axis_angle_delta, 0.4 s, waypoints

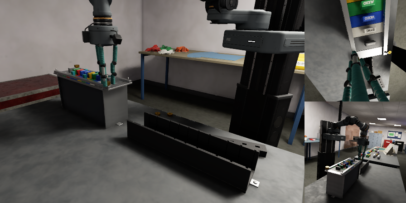R 717 -18 209, 0 -1 -100, -46 -89 1, 30. Base. Camera 820 714 408, -34 -87 -36, -93 36 2

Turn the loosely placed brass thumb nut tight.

position: 0.0 0.1 0.0; rotation: 0.01 0.01 1.00 51.1
base: 0.0 0.0 0.0
